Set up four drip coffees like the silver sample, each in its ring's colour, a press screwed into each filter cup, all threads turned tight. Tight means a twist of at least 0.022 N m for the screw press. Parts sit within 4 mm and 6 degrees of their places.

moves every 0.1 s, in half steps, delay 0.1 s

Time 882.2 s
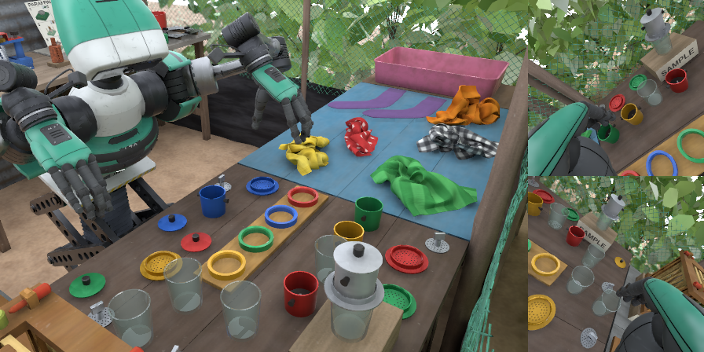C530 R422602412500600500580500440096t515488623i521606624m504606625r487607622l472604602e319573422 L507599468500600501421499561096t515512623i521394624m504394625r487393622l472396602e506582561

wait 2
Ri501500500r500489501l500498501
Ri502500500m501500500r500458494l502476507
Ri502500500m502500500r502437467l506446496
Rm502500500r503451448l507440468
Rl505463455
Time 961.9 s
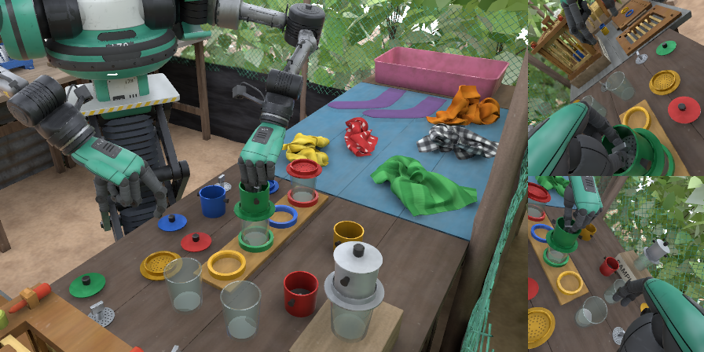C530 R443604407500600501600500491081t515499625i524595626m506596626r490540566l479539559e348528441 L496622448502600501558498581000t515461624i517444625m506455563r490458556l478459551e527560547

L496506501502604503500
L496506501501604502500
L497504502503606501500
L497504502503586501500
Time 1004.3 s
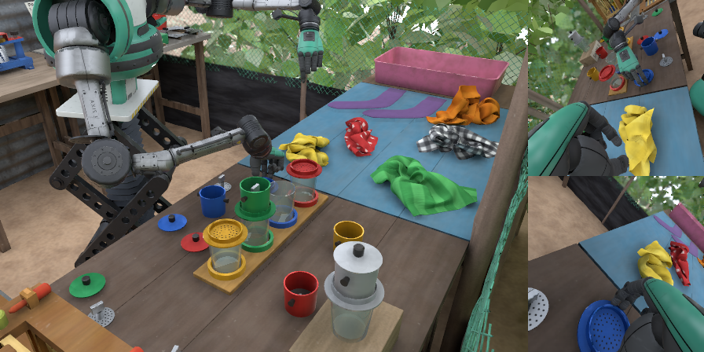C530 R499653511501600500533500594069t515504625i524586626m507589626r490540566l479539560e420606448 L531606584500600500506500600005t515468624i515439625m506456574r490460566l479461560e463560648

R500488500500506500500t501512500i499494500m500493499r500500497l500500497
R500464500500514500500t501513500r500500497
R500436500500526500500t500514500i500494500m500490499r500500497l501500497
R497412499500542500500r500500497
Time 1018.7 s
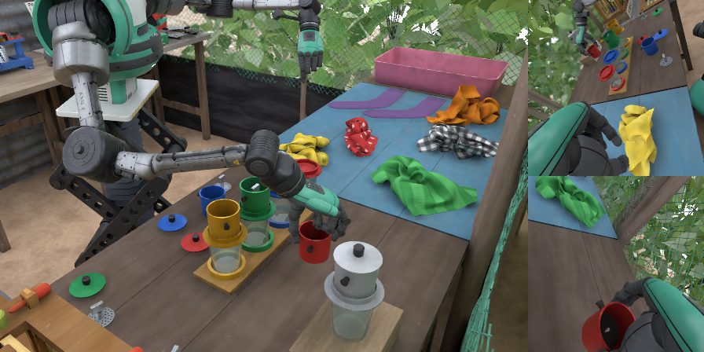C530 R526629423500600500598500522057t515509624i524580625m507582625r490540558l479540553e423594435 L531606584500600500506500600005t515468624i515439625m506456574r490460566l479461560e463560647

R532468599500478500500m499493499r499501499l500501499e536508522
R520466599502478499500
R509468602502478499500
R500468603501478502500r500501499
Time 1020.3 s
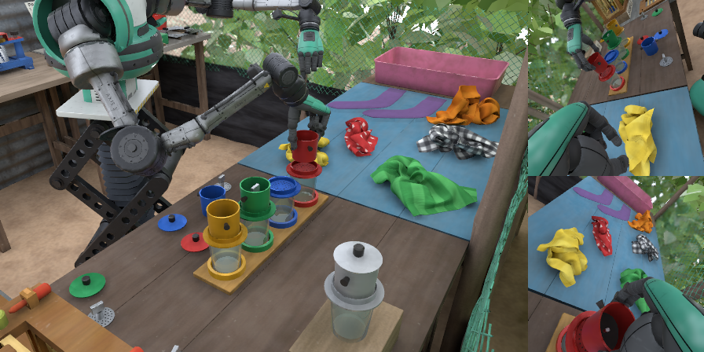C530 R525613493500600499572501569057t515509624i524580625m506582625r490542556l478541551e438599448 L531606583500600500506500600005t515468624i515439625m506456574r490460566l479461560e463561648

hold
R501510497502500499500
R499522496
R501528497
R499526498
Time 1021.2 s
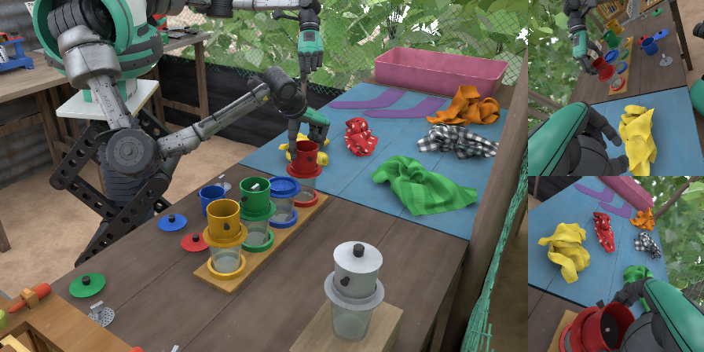C530 R525621492500600500572500569057t515509624i524581625m506582625r490542556l478541551e435601448 L531606584500600500506500600005t515468624i515439625m506456574r490460566l479461560e463561648

Rt500499500i500501500r500499500
R500500500t500499500i500502500m500502500
Rt500498500i500503500m500503500
Rt500495500i500507500m500506500r500500501l500499501
Rt500494500i500509500m500508500r500498503l500499504
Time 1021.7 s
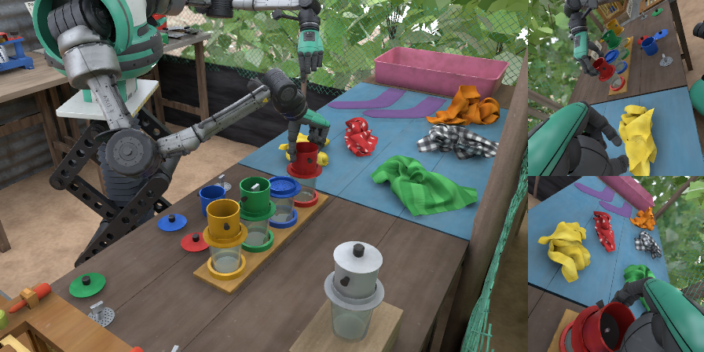C530 R525621492500600500572500569062t515506625i524583625m506584626r490542556l478541551e435601449 L531606584500600500506500600005t515468624i515439625m506456574r490460566l479461560e463561648

Rt500497500r500499506l500499503
Rr500499504l501499506
R500494500r500500503
R500470500r500500502l501499504
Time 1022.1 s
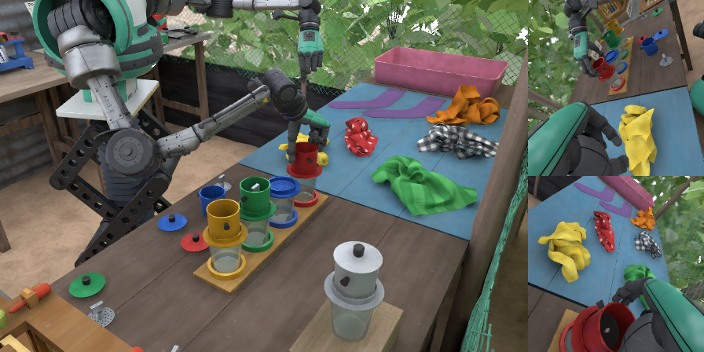C530 R525621492500600500572500569075t515502625i524592625m506592626r490540562l478540555e435601449 L531606584500600500506500600005t515468624i515439625m506456574r490460566l479461560e463561648

R493448500500496500500t500497500i500503500m500503500r500500502
R468442495500486500500r500500502e500490488
R441452491500478500500t500497500r500500502
R417480487500474500500i500501500r500500502
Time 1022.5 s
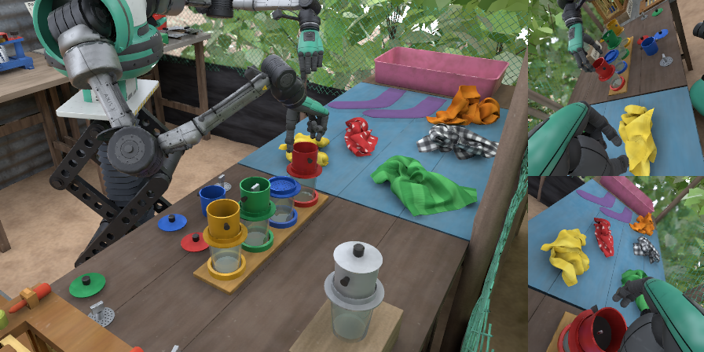C530 R522612492501600500569500572080t515499625i524594625m506594626r490540564l479539559e436599447 L531606584500600500506500600005t515468624i515439625m506456574r490460566l479461560e463560648

R404508484501472502500
R400524482501472502500
R401530484499472503500
R402534485499472503500e410500480
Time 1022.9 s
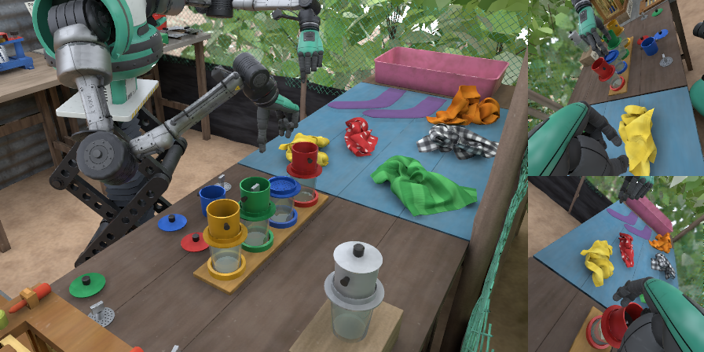C530 R504612488501600500554499584082t515498624i524595625m506595626r490540566l479539559e422599440 L531606583500600500506500600005t515468624i515439625m506456574r490460566l479461560e463560647

R402536485501472502500e407498487
R402540485501472502500e407492489
R406544485499472503500e410488494
R416558486499472503500e418488503
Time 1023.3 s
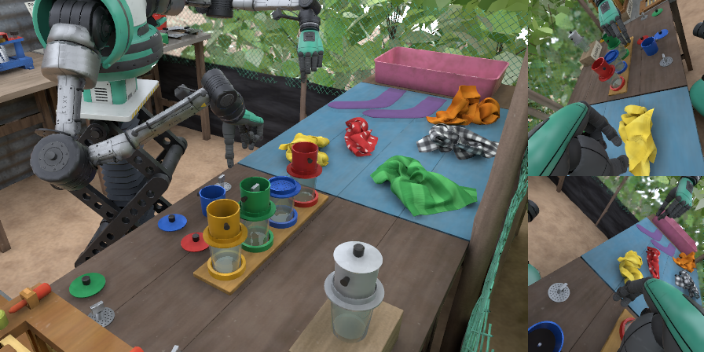C530 R483620485501600500536499593082t515498624i524595625m506595626r490540566l479539559e402598436 L531606584500600500506500600005t515468624i515439625m506456574r490460566l479461560e463561648

R430570488499474503500e432490506
R455570494498478501500
R478558495500484500500
R492532498500490500500
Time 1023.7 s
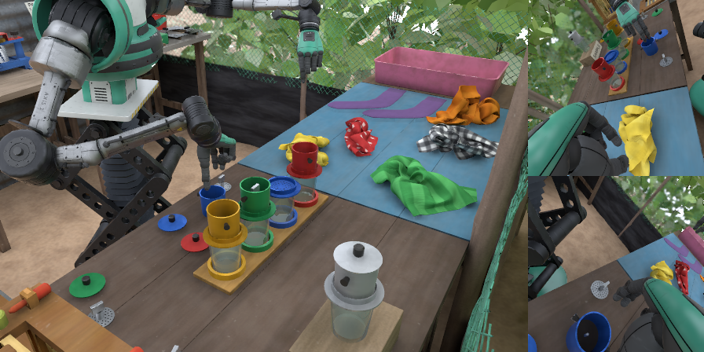C530 R468633483501600500518500598082t515498624i524595625m506595626r490540566l479539559e388596437 L531606583500600500506500600005t515468624i515439625m506456574r490460566l479461560e463561647

hold
R500500500
hold
R500502500
R501516502499502503500
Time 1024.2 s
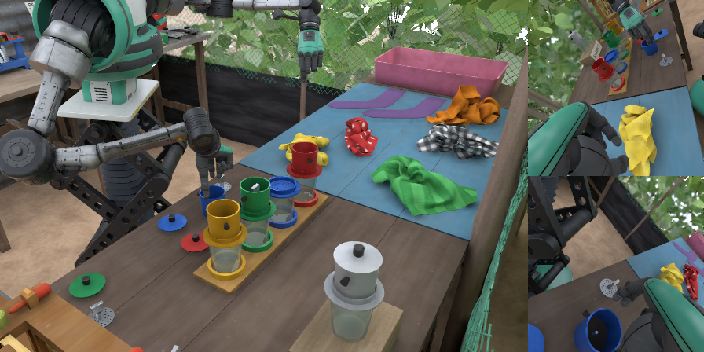C530 R467637482501600500513500599082t515498624i524595625m506595626r490540566l479539559e387596437 L531606584500600500506500600005t515468624i515439625m506456574r490460566l479461560e463560648

R502530503
R501536502t500505501i500497501m500498500r500500499
R500534500t500502500i500497500r500501500
R498526501t500507500i500492500m500492500r500500501
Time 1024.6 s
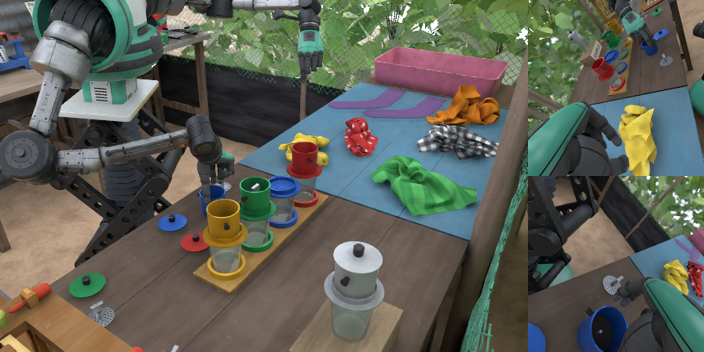C530 R468643483499600500514500599080t515499625i524594626m506594626r490540566l479539559e388597438 L531606584500600500506500600005t515468624i515439625m506456574r490460566l479461560e463560648

R498516501t500509500i500490500m500488500r500500501
Rt500510500i500489500m500488500
Rt500509500i500496500m500495500
Rt500497500i500496500m500500499
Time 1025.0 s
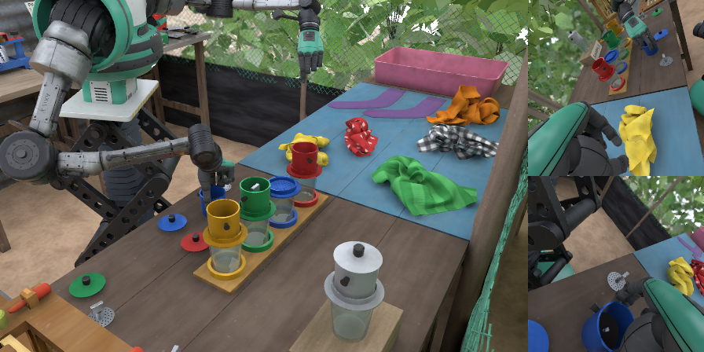C530 R468647483499600500514500599060t515508625i524583626m506583626r490540566l479539559e387598439 L531606584500600500506500600005t515468624i515439625m506456574r490460566l479461560e463560648

Rt500500499i500499499m500498499r500500499
R500494500500502500500t500506500i499496500m500494499r500500497l500501498
R502470499500508500500t501514499i499496499m500493499l500500497
R508444497500516500500r500500497l501500497
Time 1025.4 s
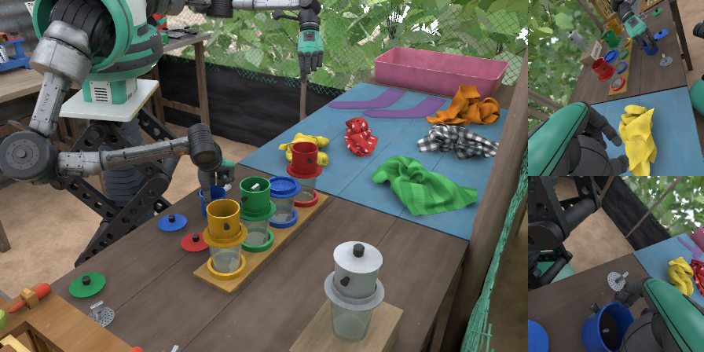C530 R468646483500600500515500599059t515507624i524581625m506582625r490540565l479539559e387598439 L531606584500600500506500600005t515468624i515439625m506456574r490460566l479461560e463560648

R522422493500528500500t500514499i500494499m500492499r500500497l501500498
R537410490500536500500i500493500r500500497l501501498e514506500
R554412484500540500500r500500497l500500498
R566422480500542500500r500500497l500500498
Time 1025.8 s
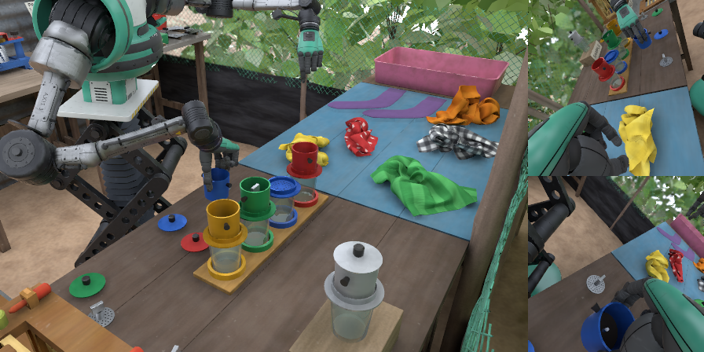C530 R472631481500600500533500594057t515509624i524581625m506581625r490540561l479540555e388597438 L531606584500600500506500600005t515468624i515439625m506456574r490460566l479461560e463560648

R576430477500542500500
R580436476500542500500r500501497l500501498
R582440475500542500500
R586446475501540497500
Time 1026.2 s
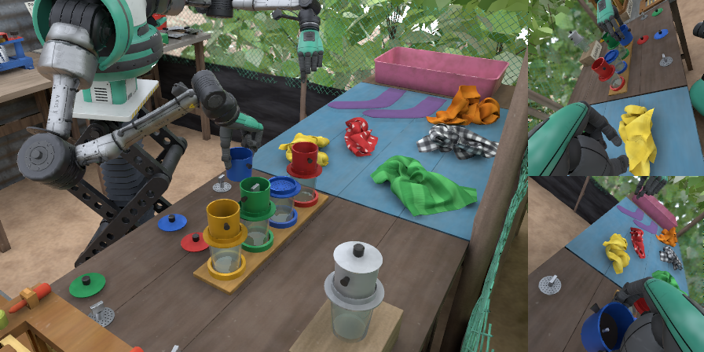C530 R488616477499600500561501580057t515509624i524581625m506581625r491540558l479540553e401598436 L531606583500600500506500600005t515468624i515439625m506456574r490460566l479461560e463560648

R589460472501540497500r499501499l500501499
R583482474499540498500
R558516483499534498500e529510515
R531540492499526498500r500502499l500501499
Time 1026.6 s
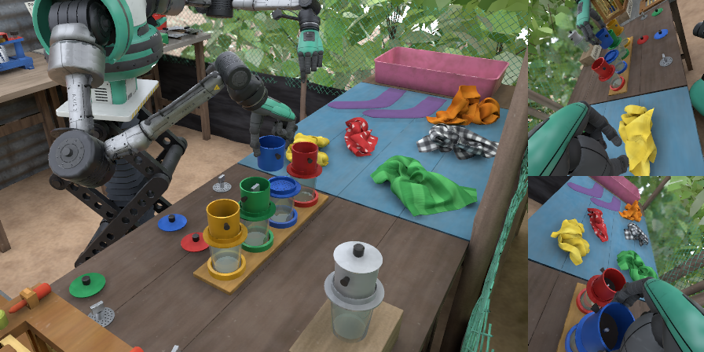C530 R506607471499600500582500558057t515509624i524581625m506581625r490541557l478541552e416596435 L531606584500600500506500600005t515468624i515439625m506456574r490460566l479461560e463560648

R508532497499514498500
hold
hold
R500500500
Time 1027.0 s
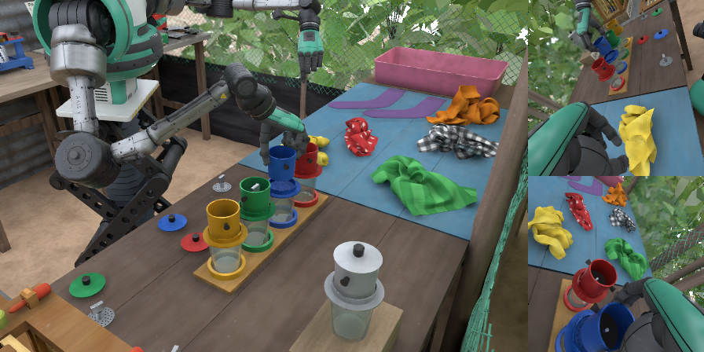C530 R510613470500600500588500548057t515509624i524581625m506581625r490543556l478542551e416598437 L531606584500600500506500600005t515468624i515439625m506456574r490460566l479461560e463560648

R500504500
R499514503499500498500
R501524504
R498528504497500499500
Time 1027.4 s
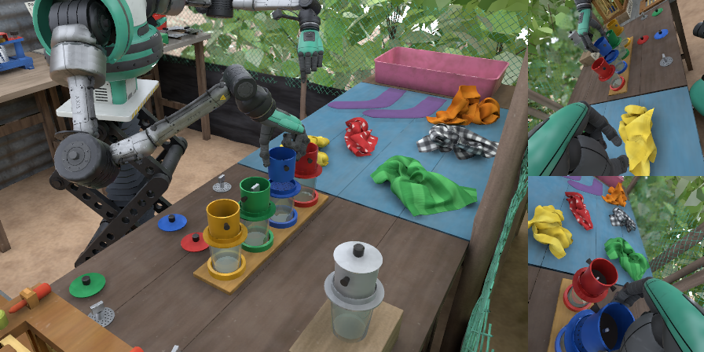C530 R510614470500600500588500548057t515509624i524581625m506581625r490543556l478542551e415599437 L531606584500600500506500600005t515468624i515439625m506456574r490460566l479461560e463560648

R498528501
R500522500
R500516500t500509500i499496500m500494499
R500510500t500503500i500499500m500498500
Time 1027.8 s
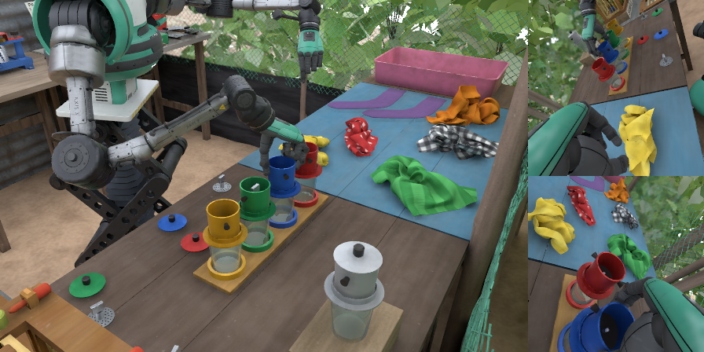C530 R510620471501600499588500548057t515509624i524581625m506581625r490543556l478542551e413600438 L531606584500600500506500600005t515468624i515439625m506456574r490460566l479461560e463560648

Rt500499500i500501500m500501500
Rt500499500i500502500m500502500
Rt500499500i500502500m500502500
R500502500t500498500i500503500m500502500
Rt500494500i500508500m500507500r500499502l500499501
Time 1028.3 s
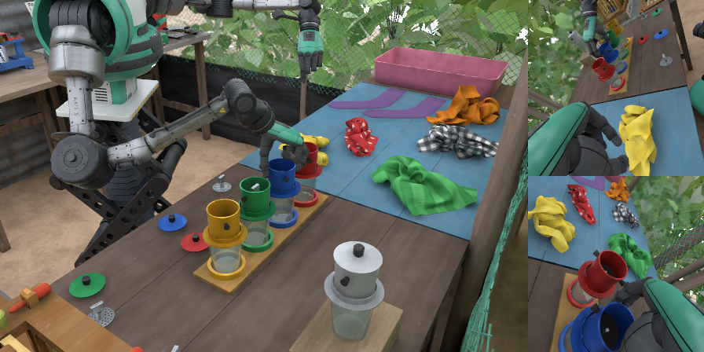C530 R510621471501600499588500548061t515507625i524583626m506583625r490543556l478542551e413600439 L531606584500600500506500600005t515468624i515439625m506456574r490460566l479461560e463560648

Rt500494500i500508500m500508500r500498504l500498504
Rt500497500i500506500r500497505l501497504
R499490498r500499506l501499505
R499470498
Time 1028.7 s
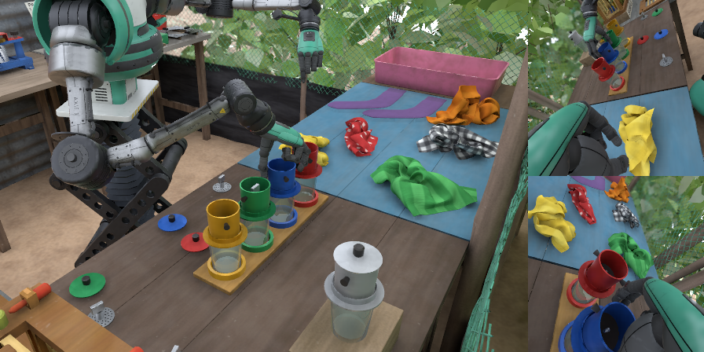C530 R510622471501600499588500548075t515501625i524591626m506591625r490541560l478540554e413600439 L531606584500600500506500600005t515468624i515439625m506456574r490460566l479461560e463560648

R500454500r500500504l500500503
R501450502
R500456500l500500502
R500476500r500500501
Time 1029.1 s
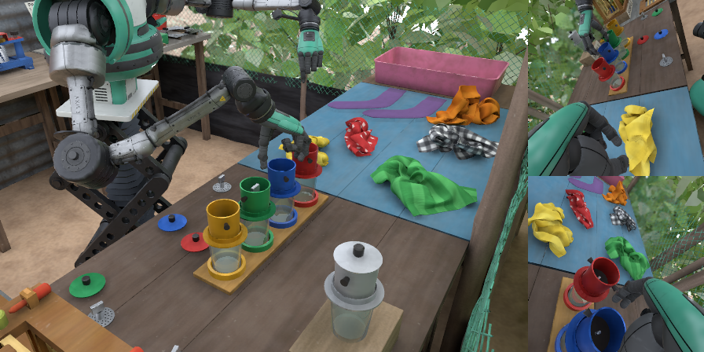C530 R510613471501600499588500548075t515501625i524592626m506592625r490540565l478539558e416598437 L531606584500600500506500600005t515468624i515439625m506456574r490460566l479461560e463560648

R500492500l501500501
hold
hold
hold
Rt500498500i498503500m499490498
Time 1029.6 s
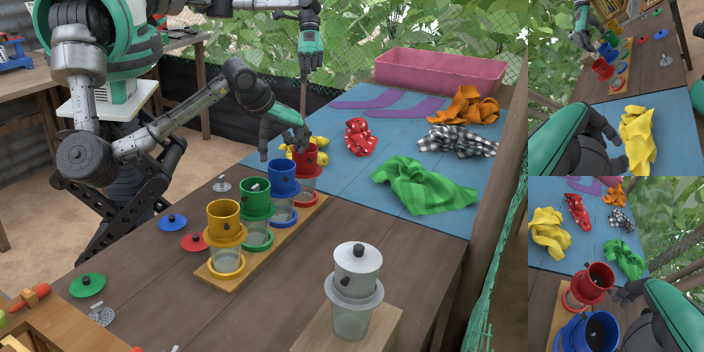C530 R510610471501600499588500548075t515501625i524592626m506592625r490540566l479539559e417597437 L531606584500600500506500600005t515468624i515439625m506456574r490460566l479461560e463560648

Rt500493500i495508500m499472487
Rt500489499i493512499m499457465
Rt500489498i493510498m500467459
Rm501483466
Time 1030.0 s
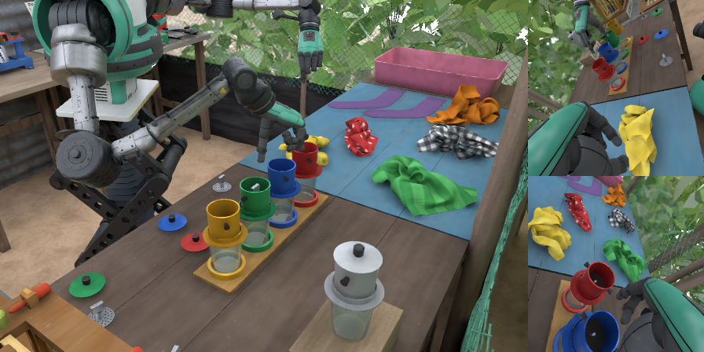C530 R510610471501600499588500548070t515492624i518603625m505553600r490540566l479539559e417597437 L531606584500600500506500600005t515468624i515439625m506456574r490460566l479461560e463560648

Rm501495484
Rm501498493
hold
hold
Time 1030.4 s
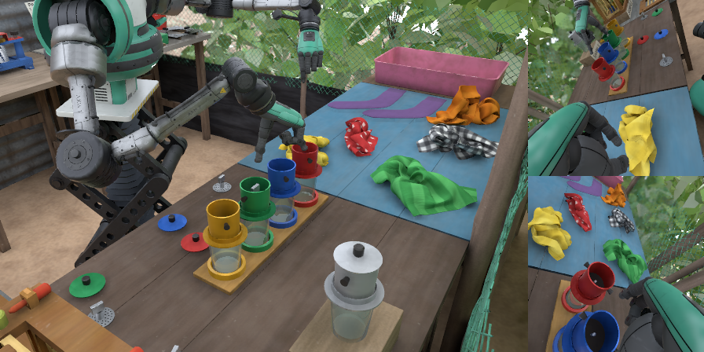C530 R510610471501600499588500548072t515488623i515605624m506543575r490540566l479539559e417597437 L531606584500600500506500600005t515468624i515439625m506456574r490460566l479461560e463560648

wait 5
R487492513500480500500t500511502i500495502
R473490528500458500500t500517502i500490502
R456502543501440502500t500516501i500488501e496498498
R447522554501428502500t500512500i500488500
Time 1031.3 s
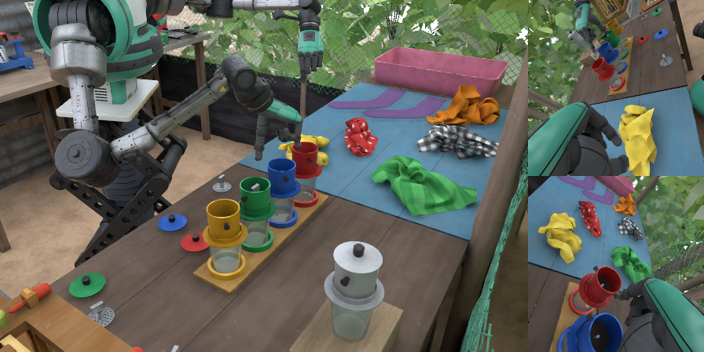C530 R508609473501600498580500560059t515497624i515600625m506543575r490540566l479539559e417596436 L531606584500600500506500600005t515468624i515439625m506456574r490460566l479461560e463560648

R443536559501422502500t500511500i500490500
R443542559501422502500t500514500i500489500
R445542558501422502500t500514500i500489500
R445544558501422502500t500510500i500489500
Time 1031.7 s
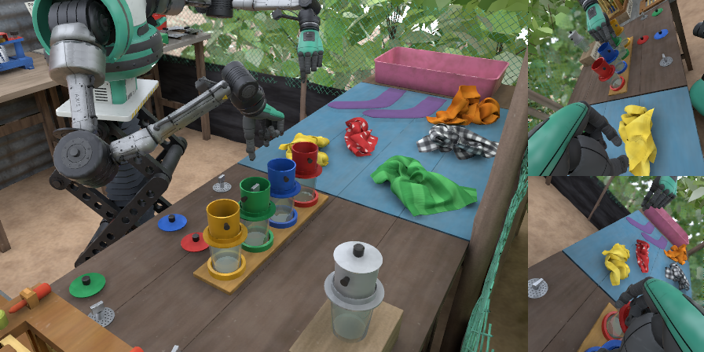C530 R496616485501600499536501593035t515513625i515585626m506543575r490540566l479539559e416597436 L531606584500600500506500600005t515468624i515439625m506456574r490460566l479461560e463560647

R446544557501422502500t500508500i500488500
R446544557501422502500t500508500i500487500
R445544555499422503500t500501499i500496499e533518529
R445544555501420502500t501507498i501492498m500500498r500500499l500500499e539508522
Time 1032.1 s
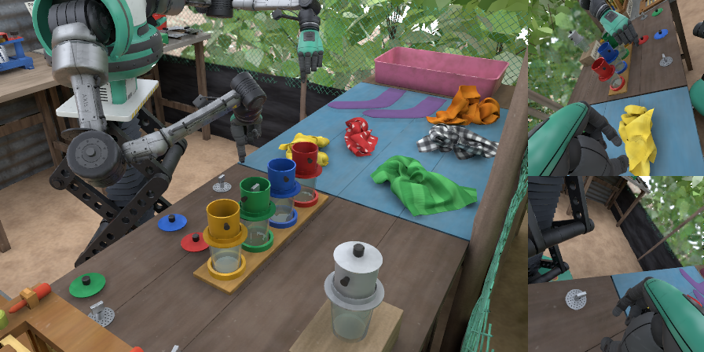C530 R484625498501600500479501598016t515526625i515570626m506543575r490540566l479539559e421598438 L531606583500600500506500600005t515468624i515439625m506456574r490460566l479461560e463560647

R450550555501422502500t500503500i500496500m500501500r499500500l500499500e547494513
R454554547501424502500t500501500i500498500r499500500e548488511
R464554533501436502500t500505499i500494499m500500498r500500498l500500499e543494517
R480544520501450502500t500498500i500501500m499500500r501500500l500500501e537492512
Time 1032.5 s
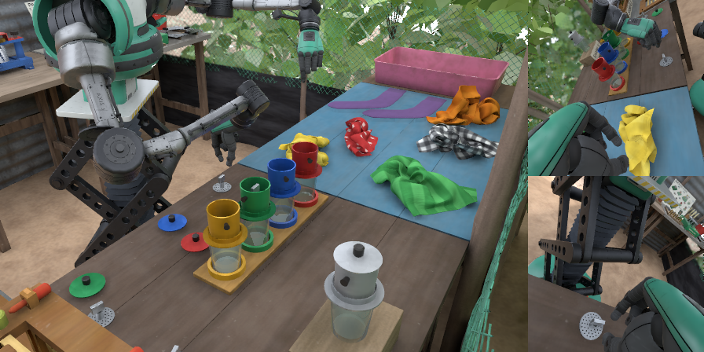C530 R473636509501600500428501569009t515530624i515564625m507544574r490540566l479539559e430598442 L531606584500600500506500600005t515468624i515439625m506456574r490460566l479461560e463560648

R491526508500472500500t500503500i500497500l500501500e523492506
R497508502t500498501i500502501m500500502l500500501e507496500
Rt500501500i500498500m500500501
Rt500499500i500501500
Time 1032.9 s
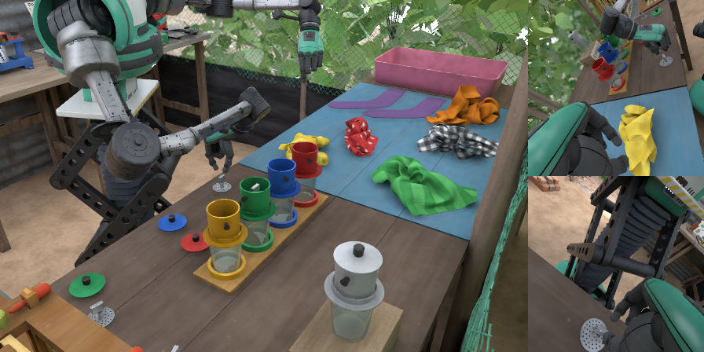C530 R470643512500600500413500550006t515531624i516562625m506544574r491540566l479539559e435597444 L531606584500600500506500600005t515468624i515439625m506456574r490460566l479461560e463560647

R500500500
R501510502501498502500
R501522502501496502500t500500501
R500526500
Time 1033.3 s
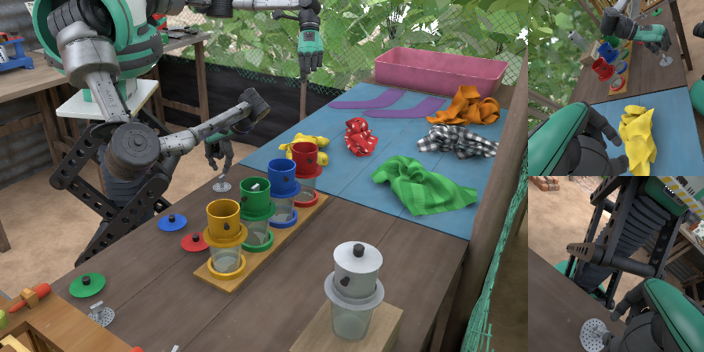C530 R470643512500600500413500550008t515530624i516562625m506544575r491540566l478539560e435597444 L531606584500600500506500600005t515468624i515439625m506456574r490460566l479461560e463560648

R500524500t500502500i500499500
R500518500t500506500i500497501
R500512500
Rt500505500i500495500
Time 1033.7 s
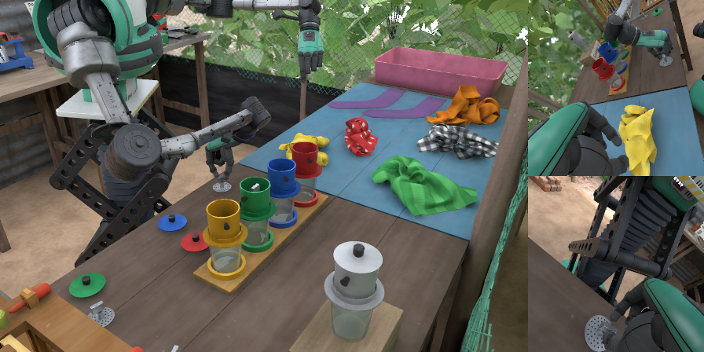C530 R470648512500600501413499549005t515532624i516562625m506544575r491540566l478539560e435598445 L531606584500600500506500600005t515468624i515439625m506456574r490460566l479461560e463560648

Rt500505500i501493500
Rt500505500i501494500
Rt500502499i500497499
R499496498t501507497i501493496m500500498r499500499l501500499
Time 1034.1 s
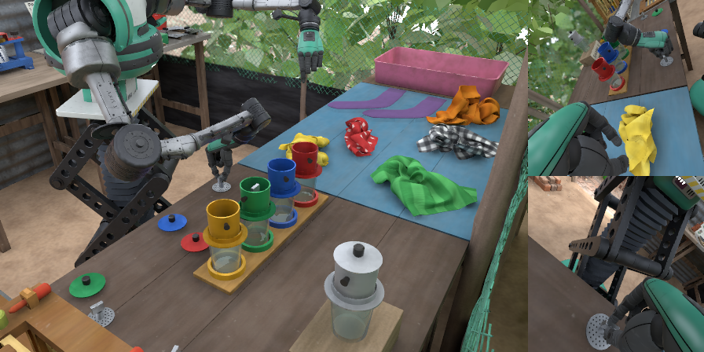C530 R470649512500600501413499549000t515537625i516557627m506544575r491540566l478539560e435598446 L531606584500600500506500600005t515468624i515439625m506456574r490460566l479461560e463560648

R502472499500498500500t501512496i502488495m500500497r499500497l501500497
R511444498500494500500t501513495i502487495m500500497e522478490
R531424489500490500500m500500497r500500497l501500497e548454483
R553416482500488500500m500500497r500500497l501500497e566434480
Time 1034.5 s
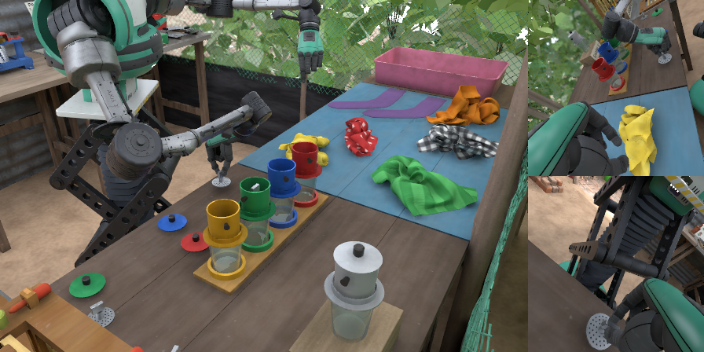C530 R471643512500600501412500547000t515538624i516556625m506544572r490540563l479539557e437596444 L531606584500600500506500600005t515468624i515439625m506456574r490460566l479461560e463560648

R567416475500488500500m500500497e571426487
R575420472500488500500m500500497r500501497l500500498e569422495
R580426472500488500500e564420503
R581430471500488500500m500500497r500501497l500501498e560418508
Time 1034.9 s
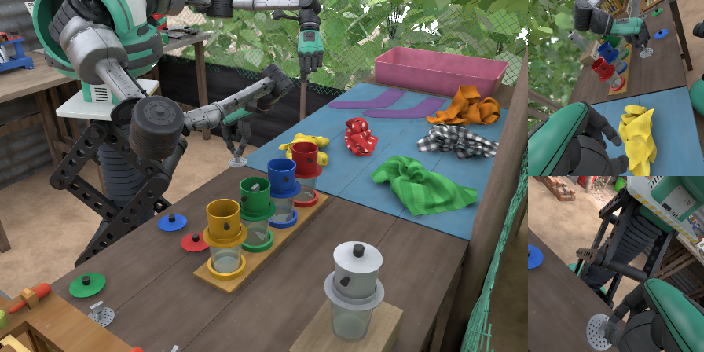C530 R484626507500600500408500539000t515538624i516556625m506544568r490540560l479539554e451581442 L531606583500600500506500600005t515468624i515439625m506456574r490460566l479461560e463560648

R581430471500486500500e556416516
R581430471500486500500t502512496m500500497r500501498l500501498e551418524
R581430471499488498500e549414530
R581434471499488498500m500500497r500501499l500501499e544418538
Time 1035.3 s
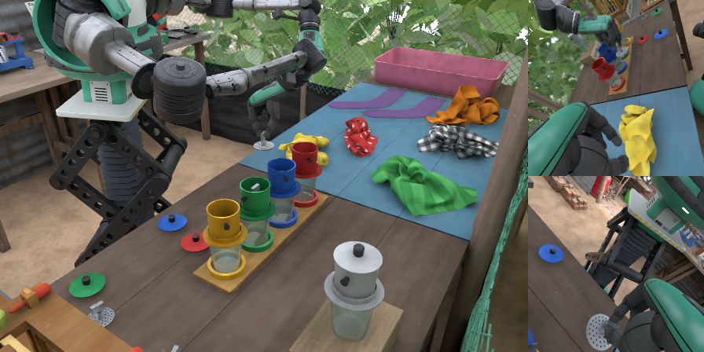C530 R502611501499600500404499529000t515538624i516556625m506544565r490541557l479540552e463563445 L531606584500600500506500600005t515468624i515439625m506456574r490460566l479461560e463560648

R587442469499486498500e543424555
R586460467499486498500e543436570
R561500477499488498500m500501500r499501499l500501500e528462558
R534534487499492498500e516492539
